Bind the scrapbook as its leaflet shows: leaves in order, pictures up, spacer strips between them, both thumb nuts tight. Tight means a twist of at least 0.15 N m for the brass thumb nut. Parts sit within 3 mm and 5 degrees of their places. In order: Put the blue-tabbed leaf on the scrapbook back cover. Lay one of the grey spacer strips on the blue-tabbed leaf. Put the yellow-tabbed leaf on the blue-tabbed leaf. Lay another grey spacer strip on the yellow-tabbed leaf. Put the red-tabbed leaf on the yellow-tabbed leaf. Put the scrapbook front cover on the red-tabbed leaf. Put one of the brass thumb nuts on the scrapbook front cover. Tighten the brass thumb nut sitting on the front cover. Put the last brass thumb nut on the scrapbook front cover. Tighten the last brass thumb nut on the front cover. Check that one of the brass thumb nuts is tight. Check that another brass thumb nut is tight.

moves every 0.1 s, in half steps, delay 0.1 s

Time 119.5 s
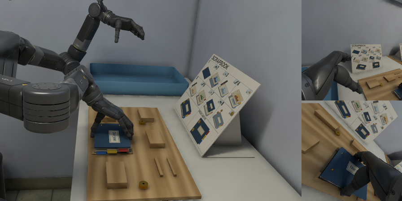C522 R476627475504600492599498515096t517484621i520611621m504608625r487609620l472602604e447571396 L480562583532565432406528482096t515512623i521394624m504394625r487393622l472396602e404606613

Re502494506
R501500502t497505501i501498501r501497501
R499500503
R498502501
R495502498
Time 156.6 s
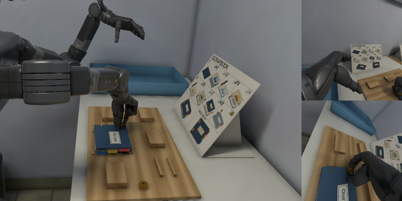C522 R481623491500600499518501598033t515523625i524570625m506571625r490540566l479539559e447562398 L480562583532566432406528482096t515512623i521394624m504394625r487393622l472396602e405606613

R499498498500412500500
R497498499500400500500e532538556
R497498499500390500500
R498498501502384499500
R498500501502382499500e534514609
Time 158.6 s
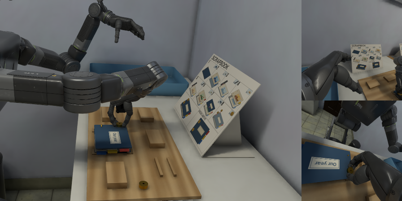C522 R481623491501600500413501549017t515531624i524563625m506563625r490540559l479539554e458572422 L480562583532565432406528482096t515512623i521394624m504394625r487393622l472396602e405606613

R499496498500616500500t501510498m500494498r500501498l500501498
R499496498500616500500t502511497i499494498e465480406
R499496498502614499500t502512497l500501499
R500496500502604499500r499501499l500501499e464446440
R498496501502588499500
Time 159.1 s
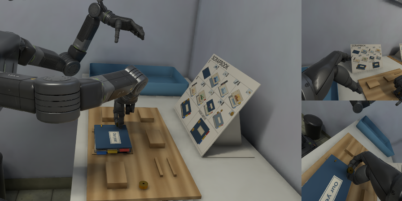C522 R481623491500600499494501600017t515531624i524563625m506563625r490541557l478541552e449565400 L480561583532565432406528482096t515512623i521394624m504394625r487393622l472396602e405606613

R498496501502578499500r500501499l500501499e478436486
R498498501502572499500t500508498i499496499m500496498r500501499
R498496501500568500500e486430515
R498498501500566500500r500502499e490432527
R498498501500566500500t501508498
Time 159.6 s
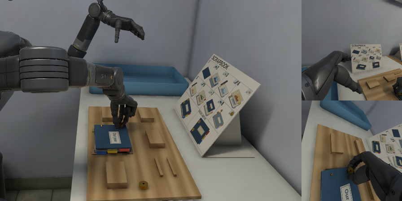C522 R481623491500600499555501584017t514531624i524562625m506563625r490542556l478542551e445548401 L480562583532566432406528482096t515512623i521394624m504394625r487393622l472396602e404606613

R498498501501572502500
R500498500500580500500t503509498e512482540
R500498500500586500500t503510497i499495499m500494498
R500498500500598500500t503512497e520478576
R500498500500610500500t503512496i499494498
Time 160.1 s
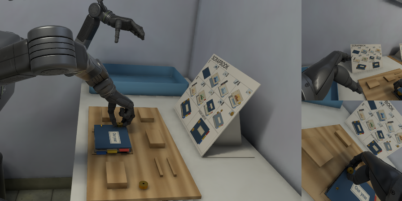C522 R481623492499600500597501526017t514531624i524562625m506563625r490543556l478542551e448542413 L480562583532566432406528482096t515512623i521394624m504394625r487393622l472396602e405606613

R500498500500618500500e522486611
R500500500500620500500t502513496
R500498500500620500500e515506605
R499498498498620501500
R499500498499620503500e510524583
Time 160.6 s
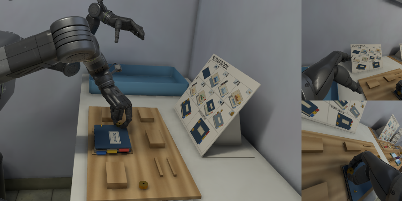C522 R481623492500600500571500430017t514530624i524561625m506563625r490543556l478542551e453542438 L480562583532565432406528482096t515512623i521394624m504394625r487393622l472396602e404606613

R499500498501616502500
R499498498501594502500
R499498498501566502500t504510497i499497499m500496498
R497500499501516502500t501503500i500499500m500498500
R497498499503468501500t500499500i500501500m500501500e497488491
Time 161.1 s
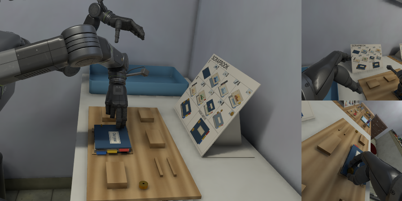C522 R482623492500600499513499401017t514530624i524562625m506563625r490543556l478542551e454548448 L480562583532566432406528482096t515512623i521394624m504394625r487393622l472396602e405606613

R497498499503424501500t500499500i500501500m500501500
R499500498503398501500t500498500i500502500m500502500
R497500499500384500500t500498500i500502500m500502500e491476433
R497498499500382500500t500495500i500507500m500506500r500499501l500499501
R497498499500382500500t500495500i500508500m500507500r500499502e487486407
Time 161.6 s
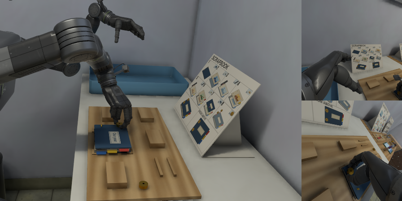C522 R481623492499600500584500446025t514526624i524565625m506566625r490543556l478541551e452542434 L480562583532565432406528482096t515512623i521394624m504394625r487393622l472396602e405607613

R497498497502384499500t501496500i500508500m500506500r500498506l501498505
R497498497502384499500t501499500i500505500m500502500r500499504l501499504e481510392
R497498497502386499500i500500501m500499500r500499506l501498504
R499498496502398499500i500498500r500499505l500499504e477516415
R501500496502410499500l500500504e476500445
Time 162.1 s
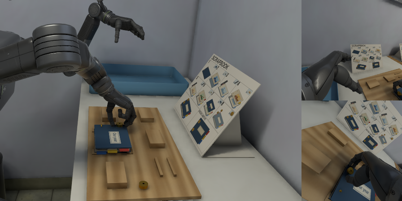C522 R481623492499600499590501543033t515523624i524572626m506571625r490541564l479539557e447544409 L480562583532565432406528482096t515512623i521394624m504394625r487393622l472396602e404606613

R501498497500418500500l500500502
R501498497500426500500
R501498497502434499500r500500501
R501498497502438499500e509558471
R499498498501434497500e516596467
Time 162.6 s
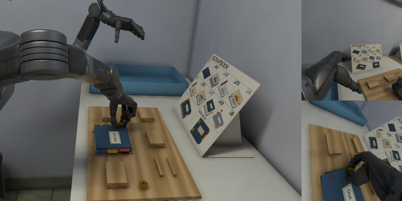C522 R481623492499600499547501588032t515523624i524570625m506570625r490540566l479539559e445548401 L480562583532565432406528482096t515512623i521394624m504394625r487393622l472396602e405606613

R499498496500426500500e522610479
R501498496502422499500
R499500496500414500500
R499498498499404498500
R498498501502394499500e535536570
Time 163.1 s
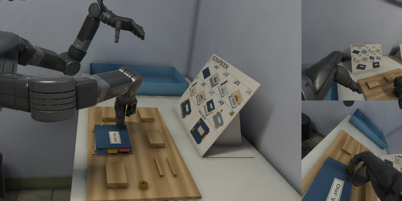C522 R481623491500600499477501597032t515523624i524570625m506570625r490540566l479539559e451569403 L480561583532566432406528482096t515512623i521394624m504394625r487393622l472396602e405606613

R498500501502386499500
R497498499501384497500
R497500499499382498500e531506612
R499498498499390498500t500505500i500497500m500496500
R500498500497412499500i500491500m500490500
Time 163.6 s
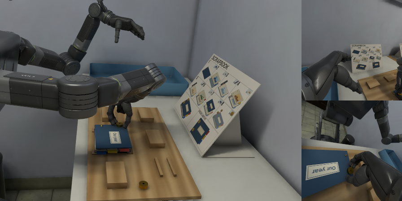C522 R481623491500600501405500532031t515524624i524570625m506569625r490540566l479539559e459573427 L480562583532566432406528482096t515512623i521394624m504394625r487393622l472396602e405607613

R499500498497440499500t500505500i500491500m500495500
R499500496497470499500t499504500i500496500m500495500
Rt499504500i500501500m501500500
Rt499501500i500499500m500499500
Rt500506498i499496499m500497498r500500499l500501499
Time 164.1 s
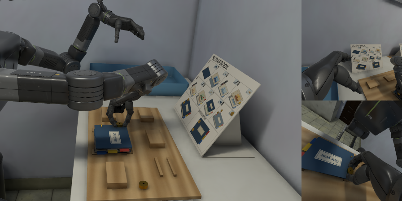C522 R481623491500600500400500505020t515529625i524564625m506564626r490540566l479539559e460573434 L480562583532566432406528482096t515512623i521394624m504394625r487393622l472396602e405606613

Rt501510497i499493499m500494498r500500497l501501498
R499498498499520498500t501512496i499493498m500493497l501501497e497494486
R499498498499544498500t501512497i499493498r500500497
R499498498502574499500m500493498r500500497l500500498e492498435
R499498498502600499500l500500498
R499498498500614500500t502512497r499500497l500500498e476496394
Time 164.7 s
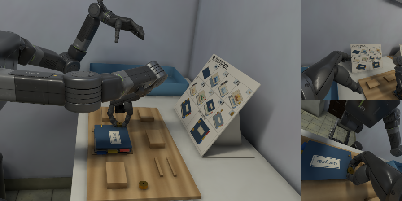C522 R481623491501600499409501541017t515530624i524562625m507563625r491540562l479540555e458572422 L480562583532565432406528482096t515512623i521394624m504394625r487393622l472396602e404606613

R499498498500618500500
R501498497502618499500m499493497r500500497l500501498e464480404
R501498497502616499500
R499498498502602499500e464446440
R499498498502588499500r500501498l500501498
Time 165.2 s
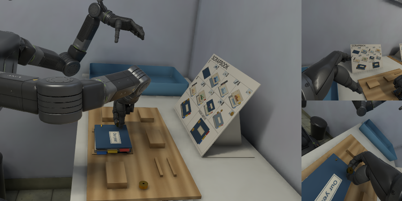C522 R481623491500600498488501599017t516530624i524563625m506562625r490540558l479541553e449565400 L480561583532565432406528482096t515512623i521394624m504394625r487393622l472396602e404606613

R499498498502576499500
R500498500500572500500e485438501
R497498499500570500500r499502499e491448510
R497498499500570500500t501510497m500495498e499476509
R498498501500572500500t501509498i499495499m500496499
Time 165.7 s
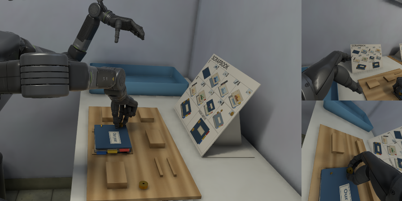C522 R481623491499600499552501586017t516530624i524563625m506562625r490542556l478542551e445553399 L480562583532565432406528482096t515512623i521394624m504394625r487393622l472396602e404606613

R500500500500578500500t501508498
R500498500500584500500t502510498e516484541
R500500500500594500500t502512497m500494498
R500500500500606500500t503513496i499494498e528482586
R499500498500614500500
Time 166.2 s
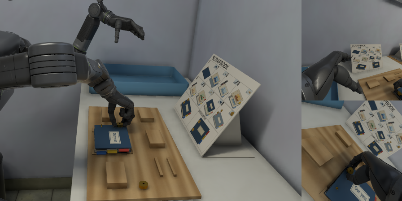C522 R481623492499600500596501527018t515529625i524561625m506562625r490543556l478542551e450549412 L480562583532566432406528482096t515512623i521394624m504394625r487393622l472396602e405607613

R499500498500618500500e525488608
R500500500498618501500
R497500499498618501500e517510604
R497500499499620503500
R497500497501618502500i499497499m499493497e510526577
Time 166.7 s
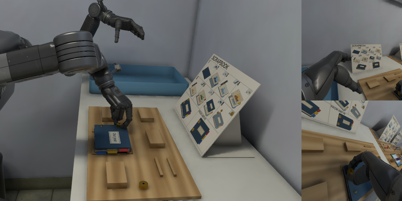C522 R482623492500600500572500431016t515530624i524560625m507563625r490543556l478542551e456550437 L480562583532565432406528482096t515512623i521394624m504394625r487393622l472396602e405607613

R497500497501606502500e503516564
R495500498501586502500e496498556
R496500499501546502500t502507499i500498500m500495499e493488534
R496500499500496500500t500501500i500499500m500499500
R497500499502448499500t500499500i500501500m500501500e496482482
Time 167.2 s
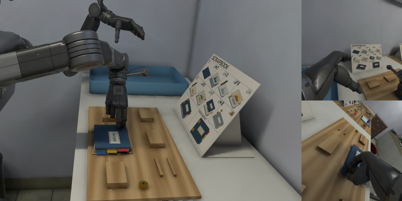C522 R482623492500600500512500401017t515530624i524560625m506564626r490543556l478542551e455549447 L480562583532565432406528482096t515512623i521394624m504394625r487393622l472396602e404606613

R497500499502410499500t500498500i500502500m500501500
R497500499500388500500t500498500i500502500m500502500e492470439
R497500499500382500500t499498500i500502500m500503501
R499500498502382499500t499494500i500507500m500507500r500498502l500499501e488482411
R499500498502380499500t500496500i500509500m500508500r500498506l501498505
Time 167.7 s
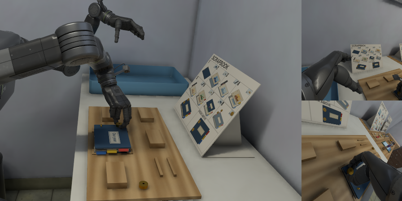C522 R481623492500600500582500443022t515527624i524563625m506565625r490543556l478542551e453543431 L480561583532565432406528482096t515512623i521394624m504394625r487393622l472396602e404606613

R499498496500382500500t500497500i500509500m501508500r500500505l500499504e482504394
R497498497500384500500i500507500m501505500r500500503l500499503
R497498497502390499500i500501500r500500502l500500502e475518405
R499498496502402499500i500498500m500499500r500500502e476514424
R499498498502410499500t500503500i500499500m499499500r500499504l501499504e478502448
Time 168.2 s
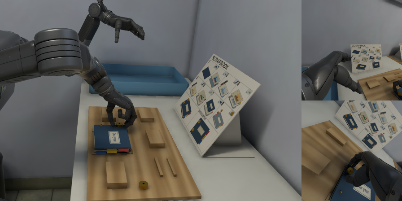C522 R481623492499600499592501540035t516524624i524573625m507574625r490541562l478540556e447546407 L480562583532565432406528482096t515512623i521394624m504394625r487393622l472396602e404607613

R499498498502420499500t500508499i500497500m499497500r500500502l501500502
R501498497502430499500r500500499l501500499
R503498497502434499500t500507498i500497499m500496499r500500497e502544470
R501498497502434499500t499494500i500499500m500499500r500500502l500500502e512574473
R501498497500430500500t498492501r500500502l500500502e518598479
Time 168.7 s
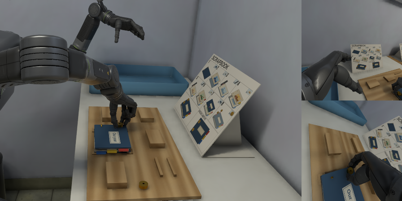C522 R481623492500600499547501588025t517529623i524570625m506569624r490541563l479539557e446553399 L480561583532565432406528482096t515512623i521394624m504394625r487393622l472396602e404606613

R501498497500424500500t498492501i500501501m500501501r500500502
R501496496502420499500r500500501l500500501
R497498497502410499500t500499500
R497498499500398500500t500501500
R498500501500390500500t500502500e537532582
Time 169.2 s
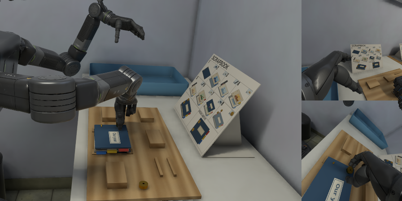C522 R481623491500600499477501597034t515521624i524571626m506570625r490541566l478539560e452571404 L480561583532566432406528482096t515512623i521394624m504394625r487393622l472396602e405606613

R500500500500386500500
R500500500501384497500e531508606
R498500501499384498500t500502500i500498500m500498500
R497500499499400498500t500507500i500494500m500495500
R499500498497424499500t500510500m500495500
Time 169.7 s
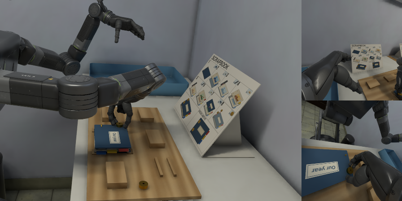C522 R481623492500600501405500532031t515524624i524570626m506569625r490541566l478539560e459574429 L480562583532566432406528482096t515512623i521394624m504394625r487393622l472396602e404606613

R501500496497456499500t500504500i500494500m500495500e505494545
R499500496499482498500t499504500i500494500m500495500
Rt499502499i500498499m500499499
Rt500508498i500497499m500498499r500500498l501500498
Rt501513496i499495498m500496498r500500497
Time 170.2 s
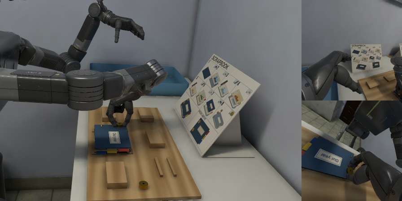C522 R481623491500600501400500505019t515530625i524564626m506564625r490541566l478539560e460573434 L480562583532566432406528482096t515512623i521394624m504394625r487393622l472396602e405606613

R499500498498502501500t502518494i499492497m500493497l501500497
R499500498498508501500t503526490i498487496m500489495r500500497
R499500498500516500500t503526489i498486495m500488494r500500497l501500498
R497500497501522497500t504527489m499487494l501500498
R497500499501528497500i497486495r500500497l500500498
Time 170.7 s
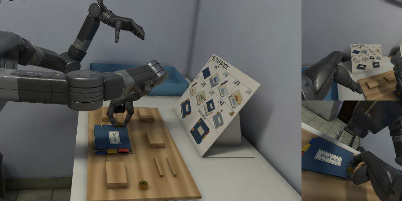C522 R482623491500600500401500513015t514533623i524563625m506563624r490540561l479539556e460573432 L480562583532565432406528482096t515512623i521394624m504394625r487393622l472396602e405606613

R497498499500530500500m499487495l500500498
R497498499500528500500
R497498499500520500500t506527489r500501497l500501498
R498498501500514500500e496496489
R500498500500512500500
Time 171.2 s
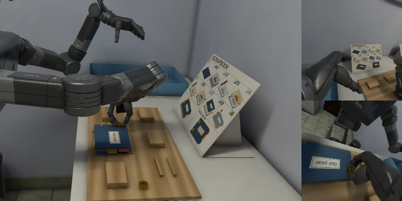C522 R481623491500600499406501533015t513533624i524562625m505563625r490541558l479540553e459574427 L480562583532565432406528482096t515512623i521394624m504394625r487393622l472396602e404606613

R499498498502510499500t507527489r500501499l500501499
R497498499502510499500
R497498499500514500500
R499498498500522500500r499501499l500501499
R499498498500524500500
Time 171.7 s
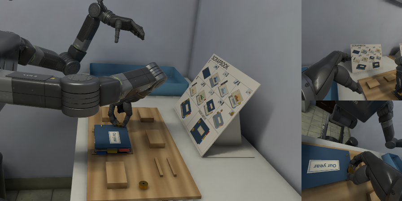C522 R481623491500600499410501543015t514533624i524562625m505562625r490542556l478541551e458574423 L480562583532565432406528482096t515512623i521394624m504394625r487393622l472396602e404606613

R497498499500520500500
R499498498500514500500
R499498498502512499500
R497498499502510499500
R497498499500510500500
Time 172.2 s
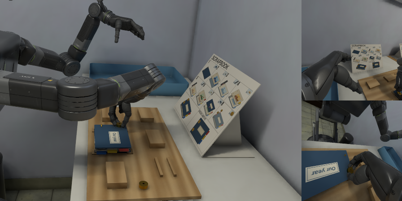C522 R481623491500600500417501556015t515533624i524563625m505562625r490543556l478542551e458574420 L480562583532565432406528482096t515512623i521394624m504394625r487393622l472396602e404606613

R499498498500514500500e500494494
R499498498500522500500
R497498499500524500500
R499498498500520500500
R500498500500514500500t508527488r500501500
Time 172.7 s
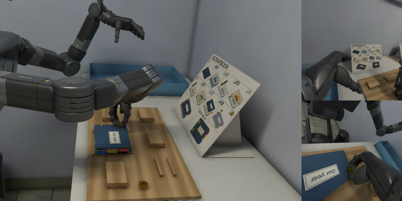C522 R481623491500600499427501568015t514533624i524563625m505562625r490543556l478542551e456573416 L480562583532565432406528482096t515512623i521394624m504394625r487393622l472396602e404606613

R500498500502512499500
R499498498502510499500
R497498499500510500500
R497498499500514500500
R497498499500522500500
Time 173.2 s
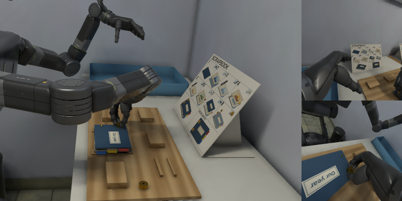C522 R481623491500600500434500575015t516533624i524563625m505562625r490543556l478542551e456573413 L480562583532565432406528482096t515512623i521394624m504394625r487393622l472396602e404606613

R497498499500524500500e493492481
R497498499500520500500
R497498499500514500500
R497498499500512500500t505527489i497485495
R499498498500510500500
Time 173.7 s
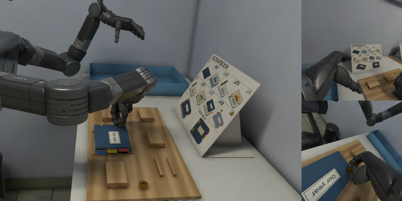C522 R481623491500600499447500585015t517533624i524563625m505562625r490543556l478542551e454572409 L480562583532565432406528482096t515512623i521394624m504394625r487393622l472396602e404606613

R499498498500510500500
R497498499499514498500
R499498498499522498500
R499498498500528500500
R500498500502530499500
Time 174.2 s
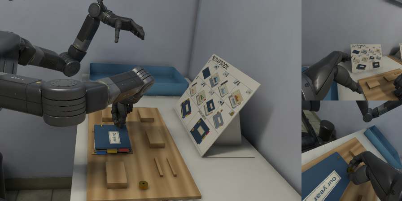C522 R481623491500600499459501591015t515533624i524563625m505562625r490543556l478542551e453572406 L480562583532565432406528482096t515512623i521394624m504394625r487393622l472396602e404606613

R500498500502530499500e488486479
R500498500500530500500
R500498500500532500500
R500498500500532500500
R499498498500528500500
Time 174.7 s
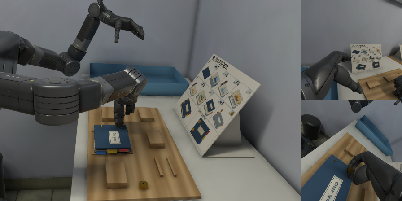C522 R481623491500600500485500599015t514532624i524563625m505562625r490543556l478542551e450569401 L480562583532565432406528482096t515512623i521394624m504394625r487393622l472396602e404606613

R499498498500520500500
R500498500499514498500
R500498500499512498500
R500498500500512500500
R499498498500510500500
